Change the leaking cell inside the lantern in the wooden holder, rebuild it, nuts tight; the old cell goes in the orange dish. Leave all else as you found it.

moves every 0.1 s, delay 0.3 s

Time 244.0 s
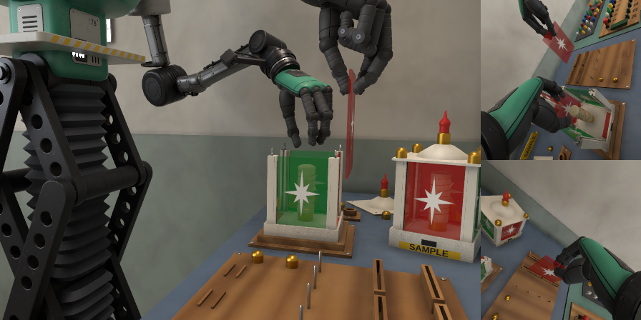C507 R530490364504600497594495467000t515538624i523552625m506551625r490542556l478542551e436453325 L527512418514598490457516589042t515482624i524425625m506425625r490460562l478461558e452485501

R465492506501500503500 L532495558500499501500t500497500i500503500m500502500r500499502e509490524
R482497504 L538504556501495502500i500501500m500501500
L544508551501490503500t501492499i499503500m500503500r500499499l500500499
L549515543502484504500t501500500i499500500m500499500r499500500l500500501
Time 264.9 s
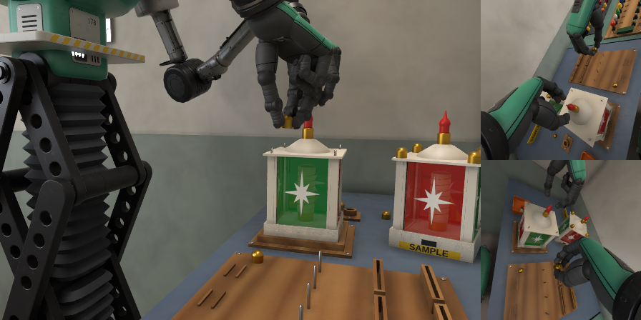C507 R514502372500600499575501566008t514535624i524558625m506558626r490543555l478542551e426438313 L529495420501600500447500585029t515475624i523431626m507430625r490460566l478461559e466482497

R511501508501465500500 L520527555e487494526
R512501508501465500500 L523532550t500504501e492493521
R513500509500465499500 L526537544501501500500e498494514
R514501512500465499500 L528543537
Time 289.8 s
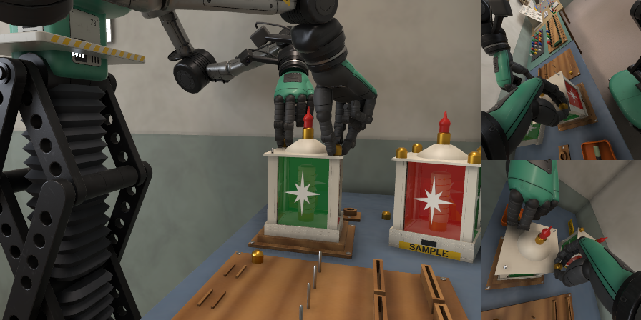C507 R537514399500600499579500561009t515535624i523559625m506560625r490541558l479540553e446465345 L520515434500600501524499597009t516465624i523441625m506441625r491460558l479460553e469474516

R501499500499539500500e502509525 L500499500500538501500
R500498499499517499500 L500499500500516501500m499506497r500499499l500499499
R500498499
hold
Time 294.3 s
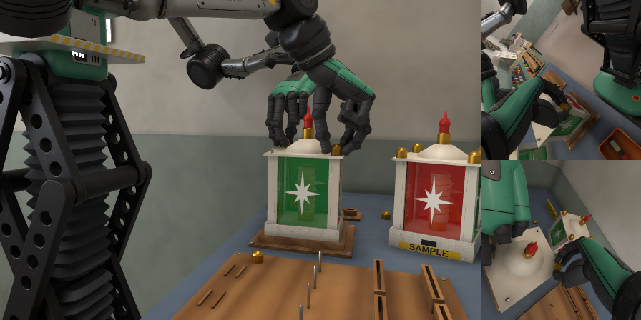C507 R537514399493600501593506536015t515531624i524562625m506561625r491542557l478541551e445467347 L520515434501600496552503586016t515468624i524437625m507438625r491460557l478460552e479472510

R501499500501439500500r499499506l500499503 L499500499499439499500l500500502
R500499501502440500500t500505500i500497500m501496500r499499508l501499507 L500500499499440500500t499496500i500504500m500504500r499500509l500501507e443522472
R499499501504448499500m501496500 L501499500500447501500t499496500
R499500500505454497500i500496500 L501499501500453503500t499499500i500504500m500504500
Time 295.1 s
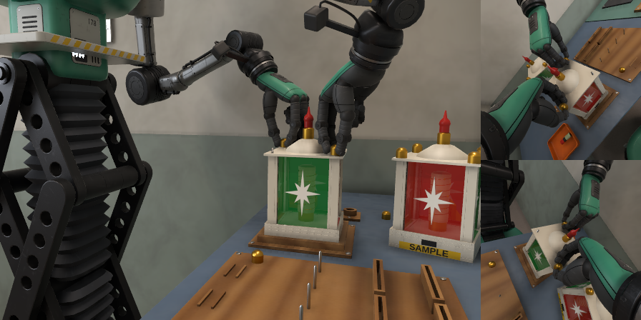C507 R537514399499600498468501595013t516533625i524561625m507561625r490540566l479539559e469449362 L520515433500600500417500556013t515468624i524440625m507440625r490460566l478461559e440484505

R500499500500532500500t500508497m500496498r500500497l501500497 L501499500500532500500t501489497i499505499r500500497l501500497
R500499500501540500500t500509497i500497499r500500497 L501499500500539500500r500500497
R500499500501547500500r500500497l501501498 L500499499500547500500t500489496i499506498m500505498l500500498
R500499500501554500500i499496499m500495498r500500497l500500498 L500499500500554501500t500488496r500500497l500500498
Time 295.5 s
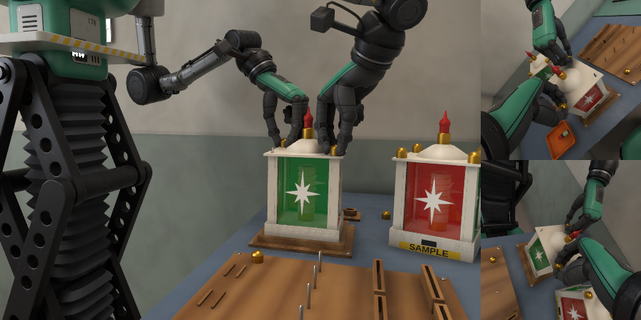C507 R538514399500600499473501596011t516535624i523560625m506560625r490540564l479539558e471446363 L519516434499600501420499560009t515465624i523440624m506441624r490460563l479460557e441484504

R500499501501557499500r500500497l500500498e459529475 L501499501500557501500t500487496m500505498l500500498e552480514
R500499501501556499500t500510497m499494498l500500498e460536494 L501498500499556501500r500499497l500499498
R500498500501556500500t500512496i499495498m499493497r500501497l500501498 L501498500499556501500
R501498500500556500500t500513496l500501498e477526512 L501498500499557501500
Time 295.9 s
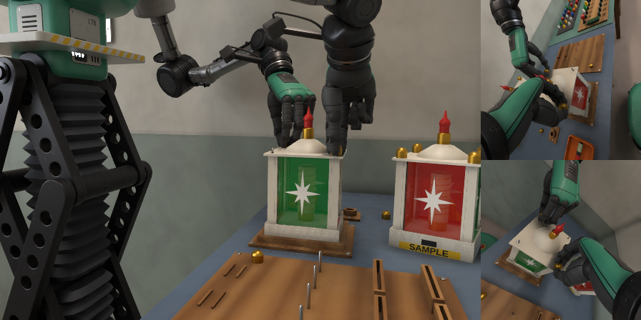C507 R537514399500600499539501592011t516535624i524560625m507561625r490540561l479540555e457455345 L520516434500600502474498597009t515465624i523441625m506441625r490460560l479460554e458477517

R501499500499558500500t501513496l500501498 L501498500500558501500m500506498r500499498l500499499
R502499500499561500500m500493497r500501499 L500497500500560501500
R501498499500552499500l500501499 L500497500500551500500
R501498499499529499500e503505518 L500498500500529500500r499498499l500499499
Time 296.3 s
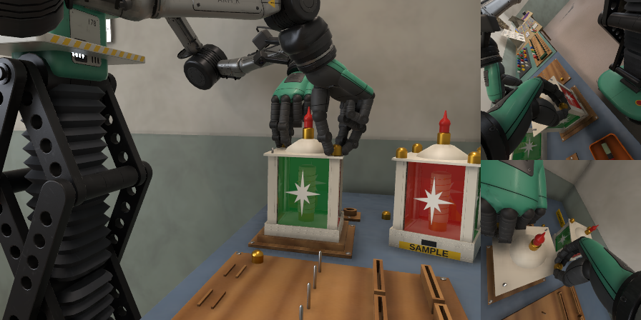C507 R537514399499600500593501538010t515535624i523559625m506560625r490541558l478541552e443468345 L520515434500600501551500586009t515465624i523441625m506441625r490459558l479459552e477472514

R500498499499510500500t500508498i500498500m500496499 L499498500t500493498i500503499m500504499r500499500
Rt500501500i500499500m500499500l500499500 L498498500500501500500t500499500i500501500m500501500r500501500l500500501
R500499499500489502500t500499500i500501500m500501500 L498499501499489500500t500501500i500499500m500499500l500501501
R500499499503465505500t500499500i500502500m500502500 L498499501496465500500t500501500i500498500m500498500r500501500
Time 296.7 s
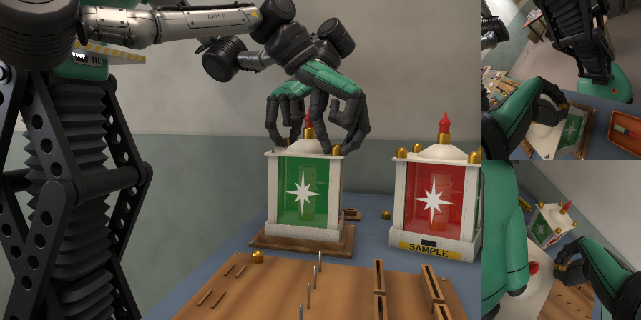C507 R537514399500600500598500481010t515535624i523559625m507560625r490541557l478542551e441475357 L521515434500600500589500545009t515465624i523441624m506441625r490458556l478458551e489467502

R501499499504446506500t500499500i500503500m500503500 L499499501494446500500t500501500i500497500m500498500e458515537
R501498499503439504500t499499500 L499499501496440499500t500502500i500497500m500497500
R500499500501439501500t499499499 L499500500498439499500m500498499
R500499500501440500500t500498500r500499501l501500501 L499500499499439499500i500501500e449510522
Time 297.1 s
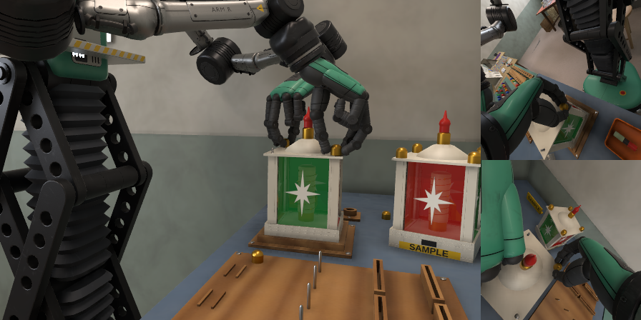C507 R537514399496600502599504510015t516532625i524561625m507562625r490541557l478541551e442472353 L520515434500600498572502569014t514468624i524439625m506439626r490459556l478459552e486469507

R500500501501439500500t500498500m500501500r500499502 L499500499499439499500t501502500i500500501m500499500r500501502l500500501
R500499501501438500500i500501500l500500502 L499499499499438499500i500499501r500501506l501503503e443519492
R500499501502439500500t500504500m500496500r500500508l501498508 L500500499499440499500t500495500i500502500m500503500r500501509l501502508
R500499500504447499500t500506500m500495500 L501500500499446501500i500506500m500505500
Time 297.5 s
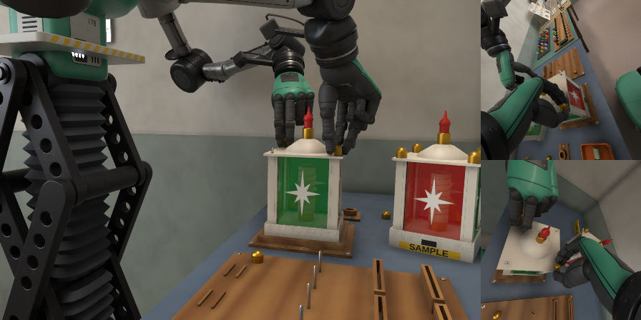C507 R537513399493600497559507580018t515530624i524563625m507564625r490541557l478541552e450463346 L520515434503600498497503600017t514469624i524437625m506437625r490459556l478459552e467473519

R499500500505454497500m500495500r500500506 L501500500500453503500m500505500
R499501499505462497500t500503499i500499500m500499499 L501500500500461504500t501498499i500500499m500499500
R500500499503477498500t500508497i500496499m499497498r500500499l500501498 L500500500500476502500t502492498i499501499m500501499r500499499l500500499
R500500500501496499500t501513495i499494498m499495497r500500497l500500497e504494502 L500500500501495500500t503487495i499504498m500504497r500500497l501500497
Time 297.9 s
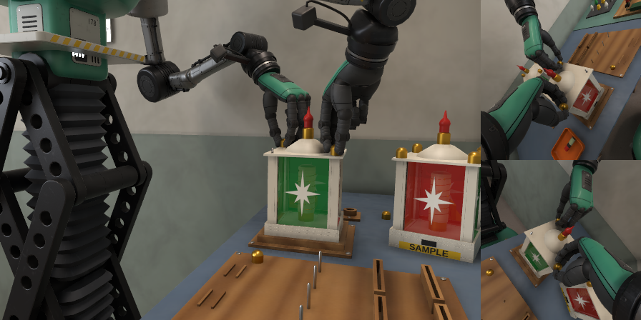C507 R538513399497600496484503599014t515533625i524564625m507561626r490540565l479539559e466452359 L520515434502600500427502569012t514467625i524440626m506440625r490460565l479461559e446481512

R500500500500516500500i499495499l501500497 L500499500501516500500t503485495i499506498m500506497
R499499500500530500500t500507498i499498500m500496499r500500497l501500497 L501499500500531500500i499507498m500506498r500500497l501499497
R499499500500538500500t500508498m500496499r500500497 L501499499500538500500r500500497e532489531
R499499501500546500500t499507498r500500497l500500498 L500499499500546500500r500500497l500500498
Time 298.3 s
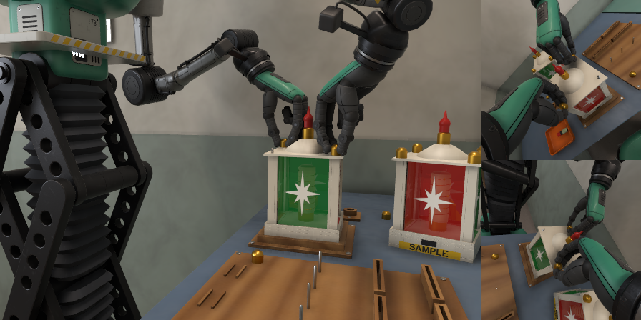C507 R538514399500600499462501592010t516535624i523561624m506560625r490540564l479539557e472446368 L519516434500600501413499549010t514465624i524440625m506440624r490460564l479461558e438485502

R500499500500554500500t500509497i500498499m500495498r500500497l500500498 L500499499500554501500r500500497l500500498e549482525
R500499501501558499500e457529474 L500499500500558501500
R500499501501558499500t500511497i500496499m500494498r500501497l500501498e460532491 L500499500500558501500r500499497l500499498
R500498500501558499500t500512496 L500499500499557501500
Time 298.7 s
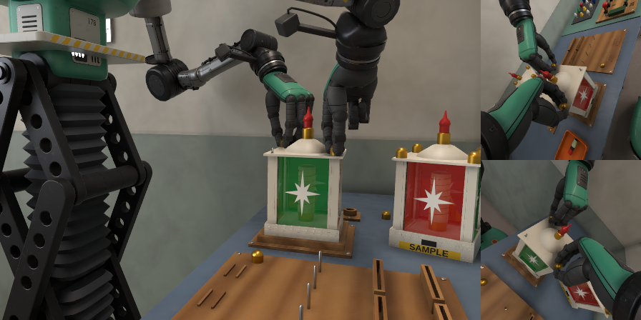C507 R537514399499600499518502598011t515535624i523561625m506560625r490540561l479539555e460456352 L520516434500600501454499589010t515466624i524440625m506441625r490460560l479460555e451480514

R501498500500557500500t501513496i499495499m500494497 L500498500499557501500e544490477
R501498500500557500500m500493497r499501498l500501499 L500498500500558501500t501486496r499499499l500499498
R501499500500559500500 L499498500500559501500
R501498499500552499500t500513496r499501499l500501499 L500498500500551501500
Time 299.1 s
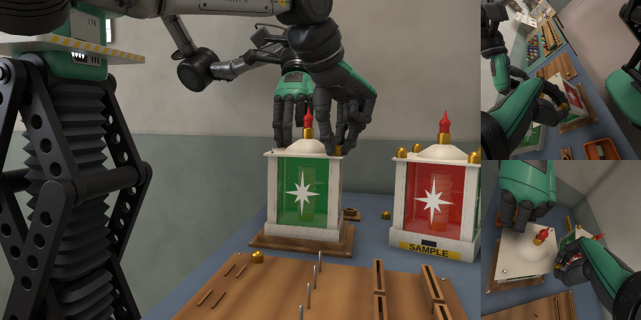C507 R537514399500600499584501555010t515535624i524560625m506560625r491541558l479540552e445467346 L520515434500600501532499595010t515465624i524440625m506441625r491459557l479459553e472473516

R501498499499531499500e503506521 L500498501500529501500r500498499
R501498499 L499498501500510500500
hold
hold
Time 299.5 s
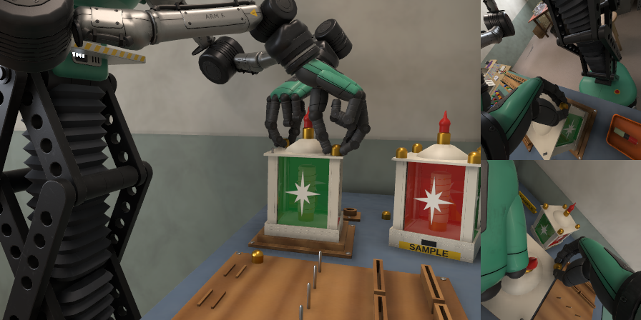C507 R537514399500600501599500485010t515535624i524560625m507559625r490542556l478541551e440475356 L520515434499600500588501548010t515465624i524440625m506440625r490459557l478458551e487468503

hold
Rt500511496i499497499m500496498r500501499 L499498500t501489496i499505498m500504498
R501499500t500504499i500499500m500498500r500501500 Lt500496499i500502499m500502499
Rt500499500i500501500m500501500r500499500 Lt500501500i500499500m500499500
R500498500500496501500t500499500i500501500m500501500r500499500 L498498500500494500500m500499500
R500499500502475504500t500499500i500502500m500502500 L498499500498474500500t500501500i500498500m500498500
